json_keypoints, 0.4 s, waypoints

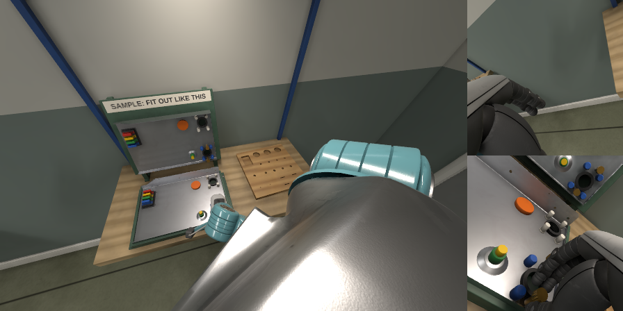R 288 -211 58, 2 2 -100, 72 -69 0, 20, tips 14 29 124, 24 62 125, 7 65 126. L 362 303 254, 0 0 -100, -100 0 0, 96, tips 15 12 123, 21 -106 124, 4 -106 125. Base. Head -50 46. Camera 84 -61 633, 45 -53 -72, -76 -65 0
{"right": {"points": [285.6, -213.9, 177.7, 273.2, -197.4, 57.8, 302.0, -225.0, 57.7], "thumb": [14.2, 29.0, 124.2], "index": [24.2, 62.4, 124.7], "middle": [6.9, 65.3, 125.7]}, "left": {"points": [362.1, 303.1, 374.4, 303.7, 302.8, 254.6, 419.7, 302.7, 254.2], "thumb": [15.2, 12.0, 123.1], "index": [21.2, -105.7, 124.2], "middle": [4.1, -106.2, 125.3]}, "base": [0.0, 0.0, 0.000], "head": [-0.869, 0.804]}

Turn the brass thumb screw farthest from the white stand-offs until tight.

{"right": {"points": [283.4, -215.5, 177.2, 264.7, -215.1, 56.7, 307.4, -208.8, 57.8], "thumb": [15.3, 28.0, 124.4], "index": [24.2, 65.3, 125.0], "middle": [6.9, 66.2, 125.6]}, "left": {"points": [362.1, 302.3, 374.6, 303.8, 302.2, 254.7, 419.8, 302.2, 254.4]}, "base": [0.2, 0.0, 0.000]}
